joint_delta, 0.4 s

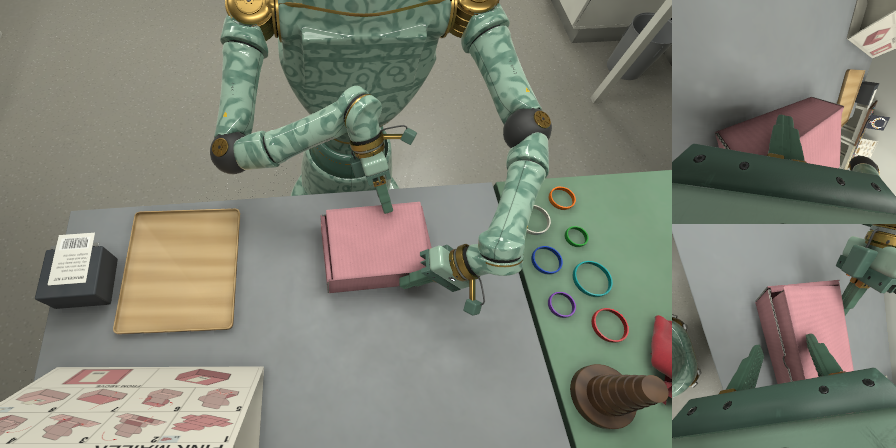R joints 75 15 -67 120 85 -121 33, 471 29 109, 49 29 -82, 85 3 52, 60. L joints 86 20 -73 52 136 -83 37, 649 62 65, 0 -70 -71, -16 -70 69, 0. Torso joints 260. Base. Camera 926 -115 911, -45 4 -89, 6 100 2

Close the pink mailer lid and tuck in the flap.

R460508481503444529479499 L500499500499500499500500 B500500500
